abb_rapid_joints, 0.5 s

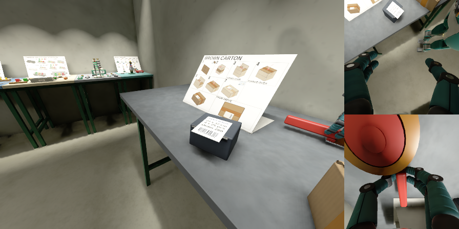R joints 49 57 -13 56 65 -91 -138, 541 -507 45, 12 14 -98, -66 75 3, 18, tips 0 -18 146, 12 16 146, -12 16 147. L joints 130 88 -94 97 135 -87 37, 425 252 411, 4 -40 -92, -100 -1 -4, 104, tips 0 62 146, 12 -59 147, -12 -60 147. Torso joints 473. Base. Head 2 25. Camera 200 3 257, 90 3 -43, 3 -100 0
T_ROB_R: MoveAbsJ [49.0,57.1,-13.4,55.9,64.8,-91.0,-137.8], vmax, fine, tool0;
T_ROB_R: g_MoveTo 17.5;
T_ROB_R: Set_thumb [0.0,-18.4,145.6];
T_ROB_R: Set_index [11.5,16.1,146.0];
T_ROB_R: Set_middle [-11.5,16.3,146.7];
T_ROB_L: MoveAbsJ [130.5,88.4,-94.5,96.7,135.4,-87.3,37.1], vmax, fine, tool0;
T_ROB_L: g_MoveTo 104.2;
T_ROB_L: Set_thumb [0.0,61.7,145.9];
T_ROB_L: Set_index [11.5,-59.5,146.9];
T_ROB_L: Set_middle [-11.5,-59.8,146.9];
Set_torso [473.1];
Set_base [0.0,0.0,0.0];
Set_head [1.6,25.4];

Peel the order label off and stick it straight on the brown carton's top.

T_ROB_R: g_MoveTo 41.0;
T_ROB_R: Set_thumb [0.0,-31.9,145.6];
T_ROB_R: Set_index [11.5,29.1,146.9];
T_ROB_R: Set_middle [-11.5,29.3,146.5];
T_ROB_L: g_MoveTo 104.3;
T_ROB_L: Set_thumb [0.0,60.8,145.7];
T_ROB_L: Set_index [11.5,-59.8,146.8];
T_ROB_L: Set_middle [-11.5,-60.6,146.9];
Set_base [-0.1,0.0,0.0];
